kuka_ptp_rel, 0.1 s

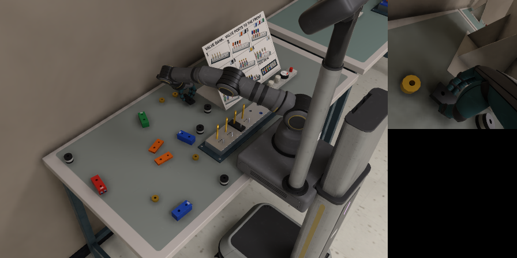R joints -27 68 -27 51 -10 77 114, 586 32 22, 0 0 -100, -12 -99 0, 24, tips 13 21 104, 20 58 105, 6 58 104. Torso joints 585. Base. Camera -356 971 1173, 48 -51 -71, -72 -69 0

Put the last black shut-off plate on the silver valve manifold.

PTP_REL {A1 -2.86, A2 -6.50, A3 -0.69, A4 9.23, A5 -2.66, A6 -5.36, A7 -2.95}
GRIP(9.6)
